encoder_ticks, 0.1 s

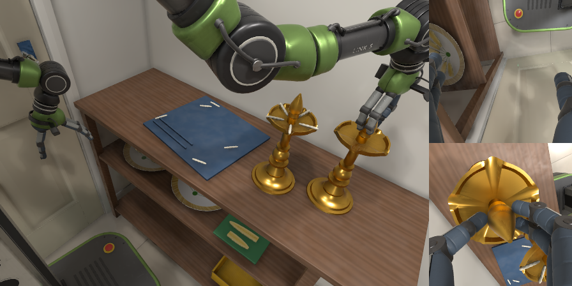R joints 23 39 61 5 -70 164, 668 -478 1097, -18 -1 -98, -97 16 18, 29, tips 0 -24 145, 12 21 146, -12 23 147. L joints -10 -35 100 0 -95 0, 159 206 842, 17 -3 -99, -97 17 -17, 126, tips 0 75 145, 12 -74 147, -12 -74 147. Torso joints 839. Base. Camera 31 -569 1466, 55 51 -67, 72 -69 7
2314,2489,2737,2108,1252,3919,29,0,-24,145,12,21,146,-12,23,147,1931,1649,3188,2050,966,2050,126,0,75,145,12,-74,147,-12,-74,147,839,0,0,2048

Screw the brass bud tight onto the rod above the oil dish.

2311,2485,2744,2166,1227,3741,36,0,-27,145,12,24,146,-12,26,147,1930,1649,3188,2050,966,2050,126,0,75,145,12,-74,147,-12,-74,147,839,0,0,2048
